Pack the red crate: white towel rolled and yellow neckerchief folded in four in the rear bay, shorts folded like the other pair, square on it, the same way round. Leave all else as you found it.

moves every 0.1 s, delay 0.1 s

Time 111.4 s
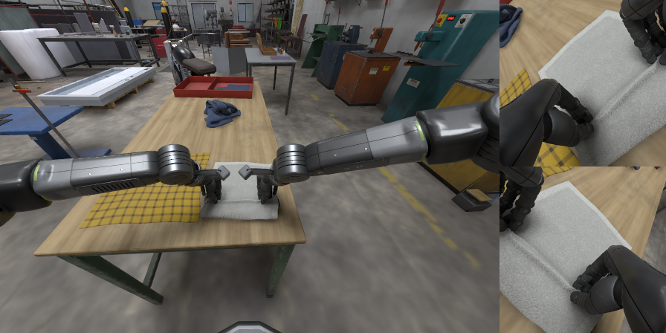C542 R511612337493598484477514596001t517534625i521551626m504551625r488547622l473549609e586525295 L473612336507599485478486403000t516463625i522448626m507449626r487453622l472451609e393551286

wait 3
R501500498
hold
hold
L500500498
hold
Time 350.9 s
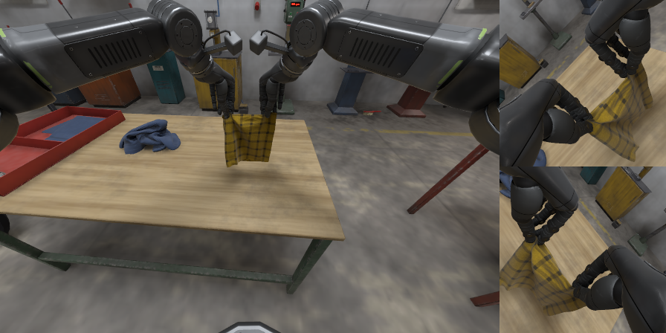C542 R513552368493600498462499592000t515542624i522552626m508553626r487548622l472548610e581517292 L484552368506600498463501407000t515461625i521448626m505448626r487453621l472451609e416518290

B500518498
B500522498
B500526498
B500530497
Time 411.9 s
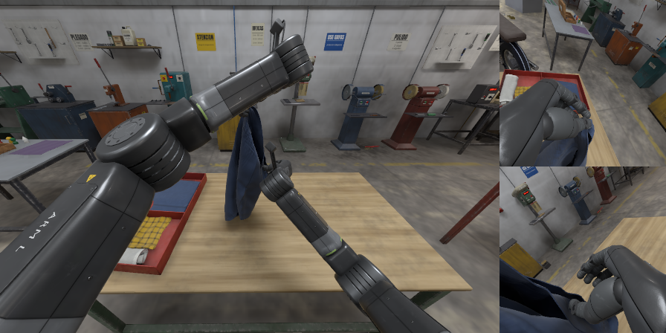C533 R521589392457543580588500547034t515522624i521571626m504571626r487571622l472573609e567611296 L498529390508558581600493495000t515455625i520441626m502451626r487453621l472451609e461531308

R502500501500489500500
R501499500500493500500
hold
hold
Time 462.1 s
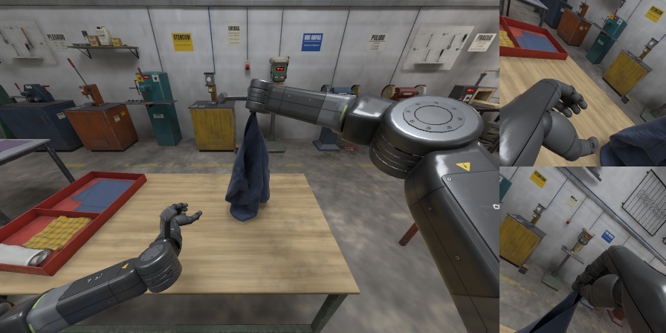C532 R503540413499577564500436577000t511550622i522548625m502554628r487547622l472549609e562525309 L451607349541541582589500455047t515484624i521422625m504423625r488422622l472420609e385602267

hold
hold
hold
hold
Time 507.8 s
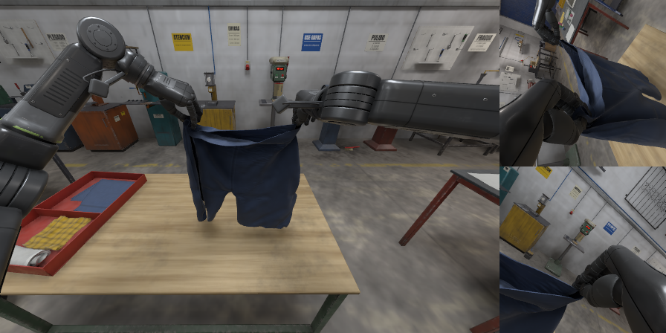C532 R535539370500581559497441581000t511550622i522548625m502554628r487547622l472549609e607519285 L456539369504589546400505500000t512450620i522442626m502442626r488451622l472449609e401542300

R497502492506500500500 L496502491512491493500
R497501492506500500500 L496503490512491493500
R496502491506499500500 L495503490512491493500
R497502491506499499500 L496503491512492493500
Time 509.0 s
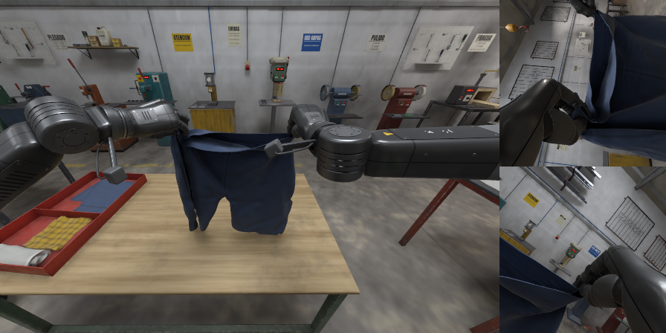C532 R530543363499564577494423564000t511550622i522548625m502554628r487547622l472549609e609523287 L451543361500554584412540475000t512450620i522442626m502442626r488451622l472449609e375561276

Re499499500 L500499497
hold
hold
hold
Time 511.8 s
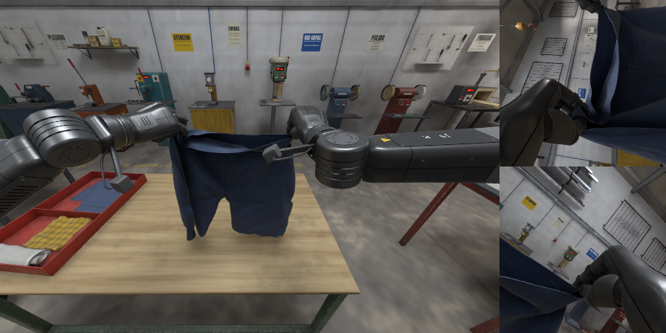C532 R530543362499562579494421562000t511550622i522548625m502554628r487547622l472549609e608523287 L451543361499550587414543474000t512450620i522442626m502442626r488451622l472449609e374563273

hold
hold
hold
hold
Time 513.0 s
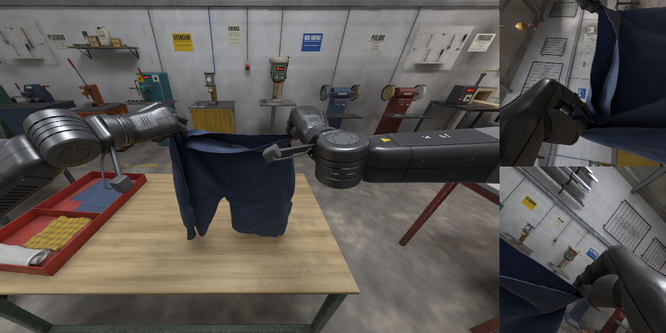C532 R530543362499562579494421562000t511550622i522548625m502554628r487547622l472549609e608523287 L451543361499550587414543474000t512450620i522442626m502442626r488451622l472449609e374563273

hold
hold
hold
hold
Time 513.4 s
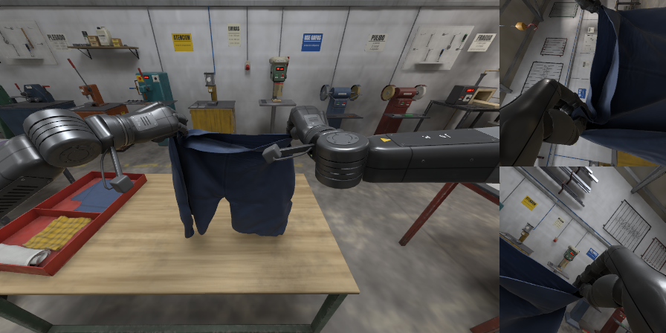C532 R530543362499562579494421562000t511550622i522548625m502554628r487547622l472549609e608523287 L451543361499550587414543474000t512450620i522442626m502442626r488451622l472449609e374563273

R500498540e490504512 L500498540e514498523
R500498581e477508525 L500498580e531498545
R501501601e469511531 L500500600
R501502593e466512530 L500501593
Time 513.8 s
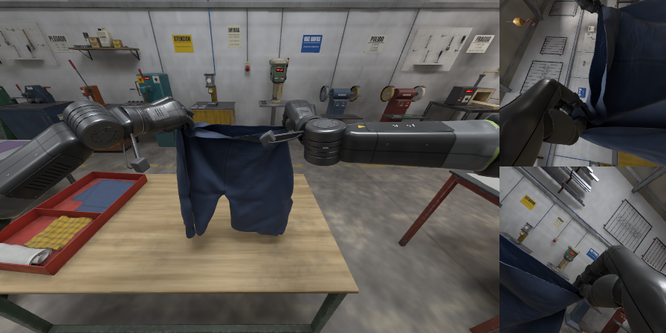C532 R529542383499562579494422562000t511550622i522548625m502554628r487547622l472549609e604524293 L451543381499550586414543474000t512450620i522442626m502442626r488451622l472449609e380563283

R500500580e464513528 L500499581
R500497562e465511524 L500496562
R500498545e469511520 L500497545
R501499539e470513518 L499497539
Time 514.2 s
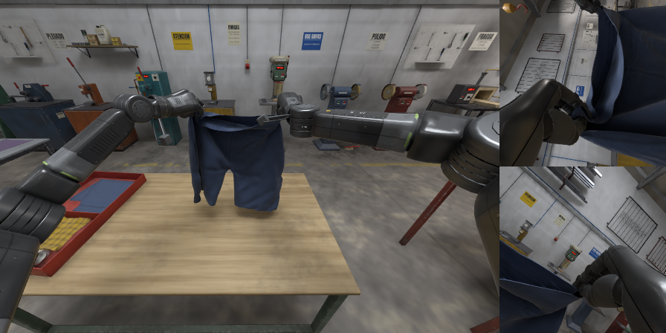C533 R529543411499563578494422562000t511550622i522548625m502554628r487547622l472549609e590528301 L450544410499551586413543474000t512450620i522442626m502442626r488451622l472449609e397560298

R500500541e465514518 L500499541
R501507540e465518517 L501506539
R503527527e479525514 L504528527
R509552512e499537510 L509553511
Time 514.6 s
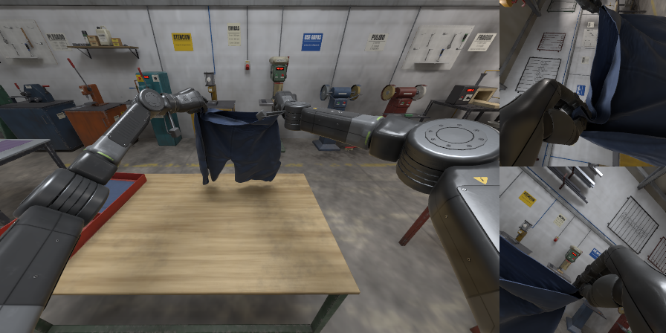C533 R529546428499562578494422562000t511550622i522548625m502554628r487547622l472549609e577533309 L450546427499550586413543474000t512450620i522442626m502442626r488451622l472449609e414556308

R521580500e518551505 L520580499
R531597491e527560501 L530595490501499500500
R536599479e534559493 L535599478
R533587468e536551486 L532586468500500500500
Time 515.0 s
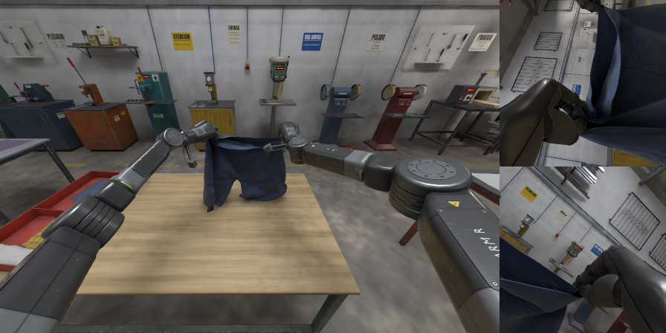C533 R536574429499562578494422562000t511550622i522548625m502554628r487547622l472549609e583551311 L457574428499550586414543474000t512450620i522442626m502442626r488451622l472449609e416573307

R525567462499500500500e532537484 L525567461498501501500
R517554460498500500500e526526485 L518553459494503501500
R511547459496500500500e522520485 L512547458490504502500
R508547458495499499500e520519485 L507545458488505503500
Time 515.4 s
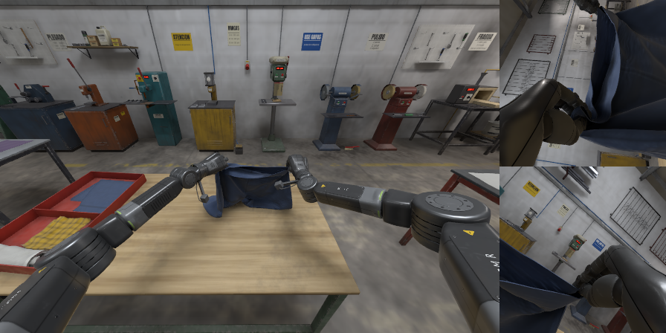C533 R547607413499563577495423563000t511550622i522548625m502554628r487547622l472549609e596567305 L468607412500554584412541474000t512450620i522442626m502442626r488451622l472449609e409589299

R505543458494499499500e517515486 L505542457486507504500
R504544456493500500500e515514487 L503543456484508505500
R502539455493500500500e513511488 L502538455483508505500
R501539454493500500500e511514488 L500537455482508505500
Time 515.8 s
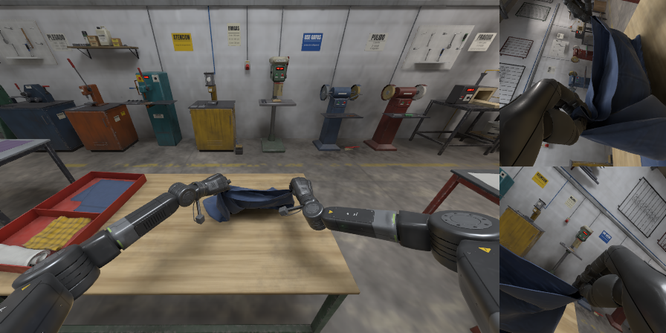C533 R549625396499570572494428569000t511550622i522548625m502554628r487547622l472549609e604573298 L470626395504570571408530475000t512450620i522442626m502442626r488451622l472449609e403595292

R499537454492500500500e510513488 L499535455481508505500
R498535454492500500500e508513489 L498534456480509506500
R497533455492500500500e507511490 L498532457480509506500
R497533455492500500500e506511491 L497531458480509505500
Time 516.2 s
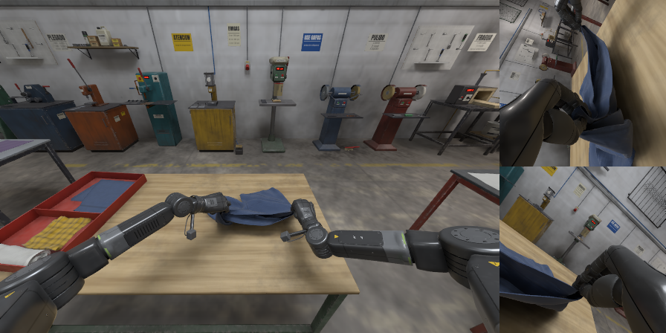C532 R549641377499577564494436577000t511550622i522548625m502554628r487547622l472549609e609578294 L470641376505587550404517480000t512450619i522442626m502442626r488451622l472449609e398595288

R497529458492500500500e504510492 L497529459481509505500
R497527460493500500500e503510493 L497526462482508505500
R497522465494500500500 L497522466485507504500
R498519470494500499500 L498519471487505503500
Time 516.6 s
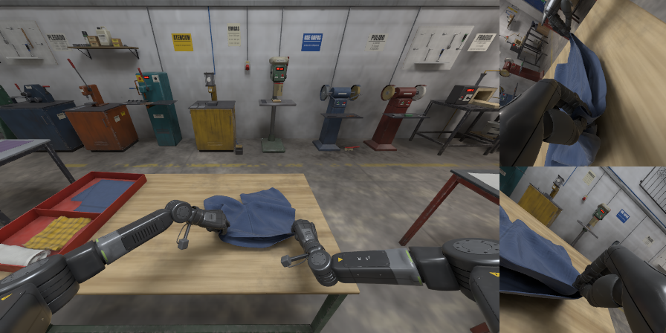C532 R548653361499583556494444583000t511550622i522548625m502554628r487547622l472549609e611583290 L469653360503596526401506488000t512450619i522442626m502442626r488451622l472449609e396596287

R499509482 L499510482492503502500
hold
hold
R500499500
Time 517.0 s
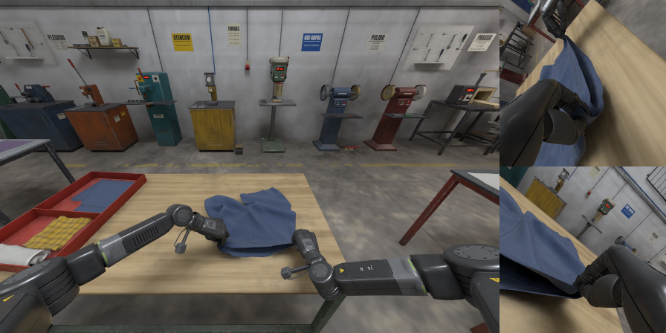C532 R547657354500585553494447585000t511550622i522548625m502554628r487547622l472549609e612585288 L469657353502599517400503492000t512450619i522442626m502442627r488451622l472449609e396597287

hold
hold
L499499500
hold
hold
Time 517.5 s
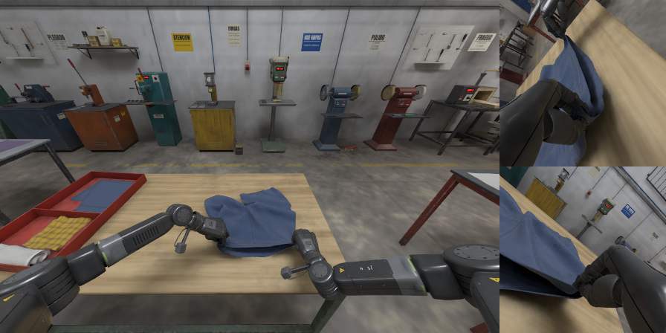C532 R547657354500585553494447585000t511550622i522548625m502554628r487547622l472549609e612585288 L469657354502599517400503492000t512450619i522442626m502442627r488451622l472449609e396597287

L500499500
hold
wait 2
R500501492498500500500 L500502491496502501500
R500503484496500500500 L500506484493503502500
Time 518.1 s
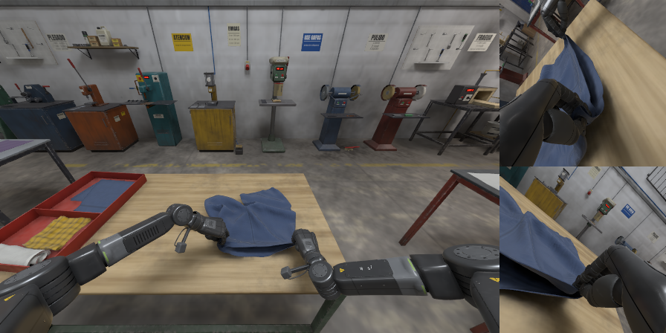C532 R547657355500585553494447585000t511550622i522548625m502554628r487547622l472549609e612585288 L469657354502599517400503492000t512450619i522442626m502442627r488451622l472449609e397597287

R500505479495500500500 L500509480492504502500
R499505479495500500500e503500497 L499509480493504501500
R499505481496500500500e502499498 L499509482494503501500
R500505484496500500500 L499510483495502500500
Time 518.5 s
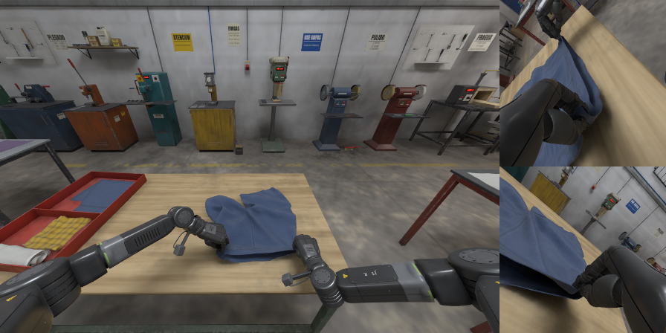C532 R547659348500588548494453588000t511550622i522548625m502554628r487547622l472549609e613585287 L468661347500600507400501496000t512450619i522442626m502442627r488451622l472449609e397597287

R501505486496500500500 L500510485496501500500
R501505487496500500500 L500510485496501500500
R500503491 L500508490
R499501495 L500508495
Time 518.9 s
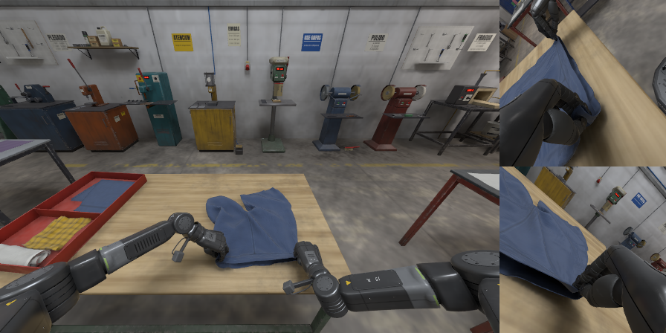C532 R547662342500590543494457590000t511550622i522548625m502554628r487547622l472549609e614586285 L468665341500600501400500498000t512450619i522442626m502442627r488451622l472449609e397599285

R499500498499500500500 L500507498
R500500499 L500506499
R500500499499500500500 L500506499
R500500498 L500506498
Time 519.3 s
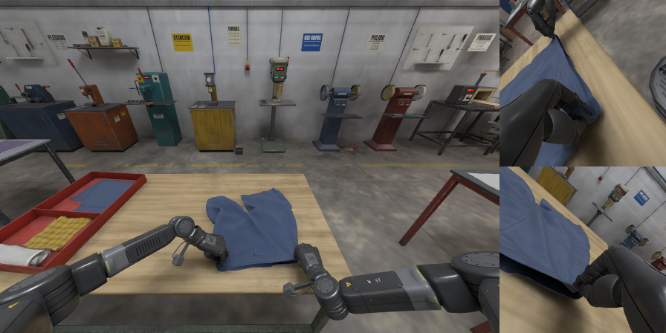C532 R547663341499591541494459591000t511550622i522548625m502554628r487547622l472549609e614586285 L468668340500600500400500499000t512450619i522442626m502442627r488451622l472449609e397601284

hold
hold
hold
L498500499t508477487i498522490m502512494r499497500l499497500
L496501499t505498498i499507496m502500497r500492500l498489501
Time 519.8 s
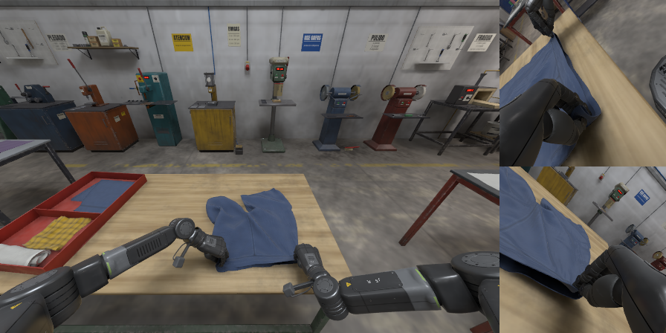C532 R547663340500591541494459591000t511550622i522548625m502554628r487547622l472549609e614586285 L468670339500600500400500499000t512450619i522442626m502442627r488451622l472449609e398602284

R500499499 L494501499t504523504i500489499m502487498r500480501l499480501
L493500499t504533506i501483500m502487499r500479500l501479500
L494500499t504535505i499482500m502484500r500486499l501487499
L495500499t501517501i500486499m501487500r500491499l501492499
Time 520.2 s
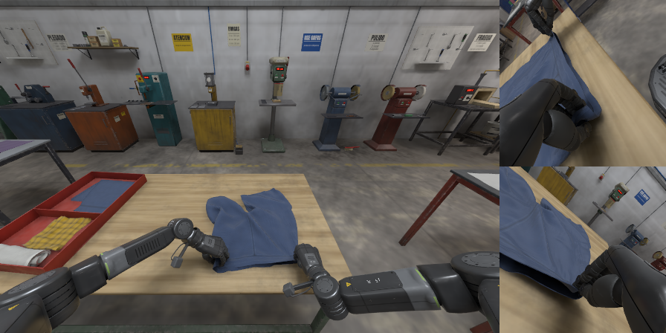C532 R547663341500591541494459591000t511550622i522548625m502554628r487547622l472549609e614586285 L467671339500600500400500499021t515468623i521432625m504432625r487433622l471430610e397601284

L495500499t500504500i499491499m501490500
L495500499
L495500499i499499500
L495500499t500499500m501499501
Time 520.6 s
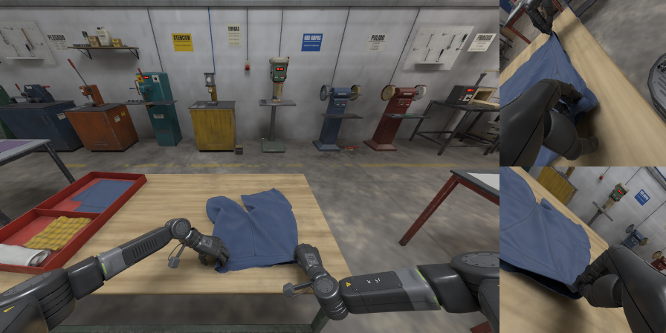C532 R547663341500591541494459591000t511550622i522548625m502554628r487547622l472549609e614586285 L465671339500600500400500499050t515484625i521418625m504419624r487424621l472422609e396601283

L496500499i500503501m501501501
Li500504501m500503501
Li500505501m500504501
Li499505500
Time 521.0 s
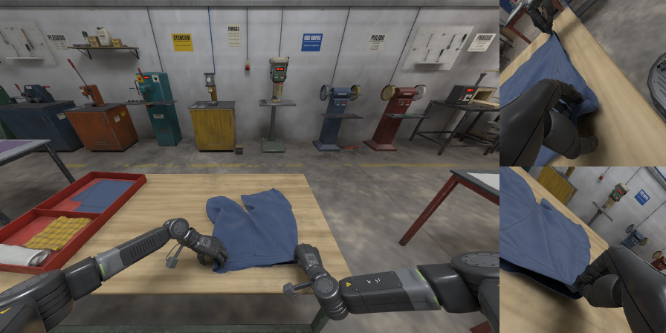C532 R547663341500591541494459591000t511550622i522548625m502554628r487547622l472549609e614586286 L463671339500600500400500499050t515483625i521419625m505419625r487424621l472422609e395601282

Lm500503501
Li499504500m500503500
hold
Li500503500
Li500503499
hold
L500496499
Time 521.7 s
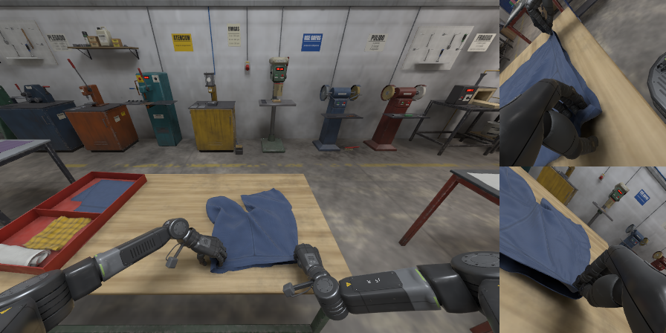C532 R547663341500591541494459591000t511550622i522548625m502554628r487547622l472549609e614586285 L463671339501600500400501499044t515483625i521424625m504424625r487424621l472422609e395601282

L500491498i500502500
L501486498
L501484498i501500500
L502486495i500498500m500499500
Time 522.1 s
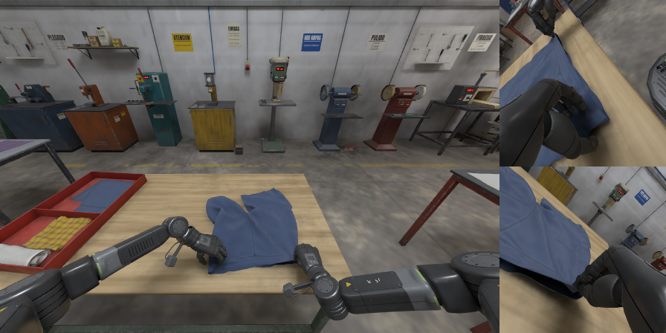C532 R547663340500591541494459591000t511550622i522548625m502554628r487547622l472549609e614586285 L463668339500600500400500499043t515483625i521426625m504425626r487424621l472422609e394600282

L503489492i500498500
L504490490
L504491490
L503493492
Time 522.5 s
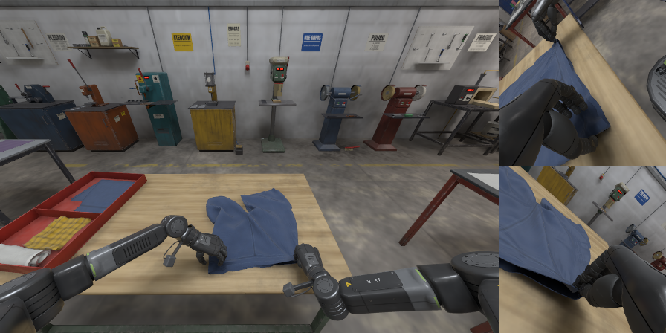C532 R547663340500591541494459591000t511550622i522548625m502554628r487547622l472549609e614586285 L465663336500600500400500499044t515483625i521424625m504424626r487424621l472422609e392598281

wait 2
L500499499
hold
L500499499501498500500t500495500i500503500m500504500r500504500l500504500
L500499500501491500500t500494500i500504500m500505500r500505500l500505500
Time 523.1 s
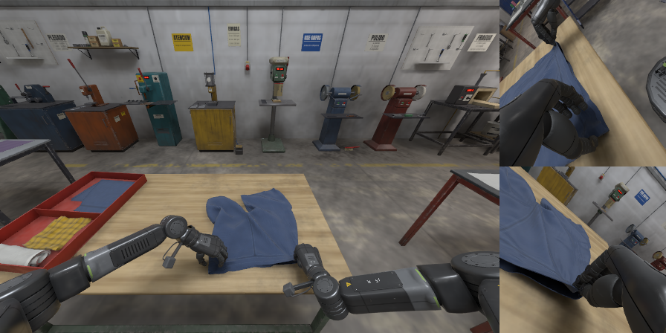C532 R547663341500591541494459591000t511550622i522548625m502554628r487547622l472549609e614586285 L465662335500600500400500499044t515483625i521425625m504424626r487424621l472422609e391598281

L500499500502485499500i500504500m500505500
L500499501502482499500t500495499m500502499r500502500e490497491
L500499501503482499500t499500500i500500501m500501500
L500498502503482499500t499500500i500501500
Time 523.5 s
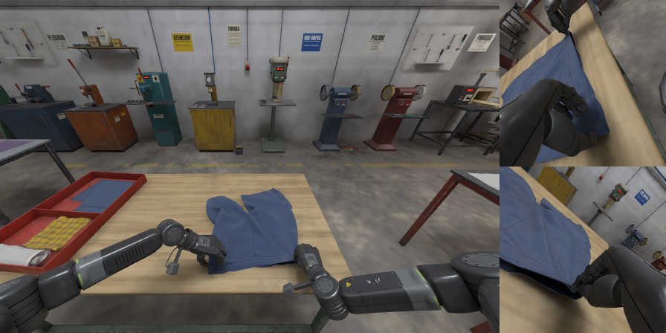C532 R547663340500591541494459591000t511550622i522548625m502554628r487547622l472549609e614586285 L465662335501600502402501478032t515476624i521429625m504429625r487429621l472427609e389597278

L500499501503481499500t500501500
L500498501502481499500
L500499500502481499500
L501498501503481499500
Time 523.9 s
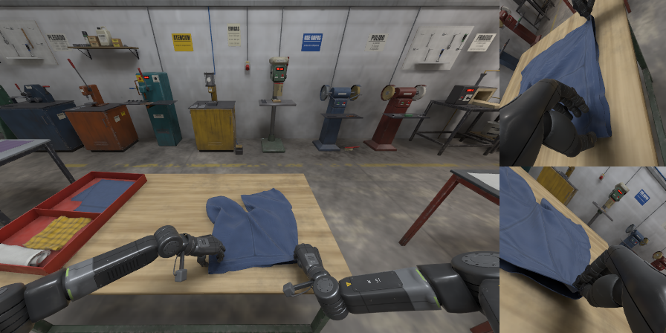C532 R547663341500591541494459591000t511550622i522548625m502554628r487547622l472549609e614586285 L465662337501600506411503454032t515477624i521430625m504429625r487429621l472427609e386597274

L501499501503482499500
L501499501502482499500
L501499501502482499500
L500500501502481498500
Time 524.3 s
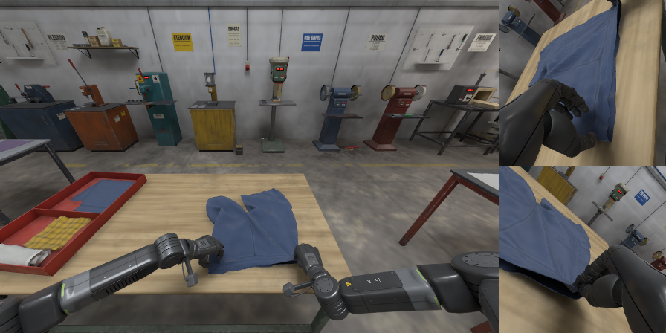C532 R547663341500591541494459591000t511550622i522548625m502554628r487547622l472549609e614586286 L465662337500600509426506433032t515477624i521430625m504429625r487429621l472427609e386601270

L500501501502482498500
L500502500502482498500
L500502501502482498500
L500503500502482498500
